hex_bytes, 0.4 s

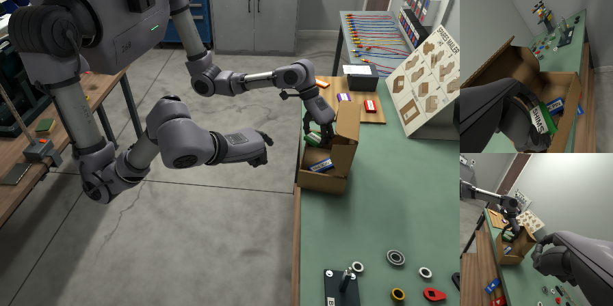R 24 524 543, 29 94 18, 79 -34 51, 0, tips 33 78 94, 26 110 121, 5 40 64, -11 38 59, -27 37 54. L 249 716 852, 1 100 0, -59 0 80, 55, tips 15 -10 124, 23 -80 126, 5 -80 125, -12 -42 56, -28 -39 51. Base. Camera 1660, -4 67 74, 100 5 0

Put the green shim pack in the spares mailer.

800800800800800800FFF8008008008008008008008008008008008008008008008735BD9CF7F480B9C794D800800800800800800800800800800800800800800800800800800
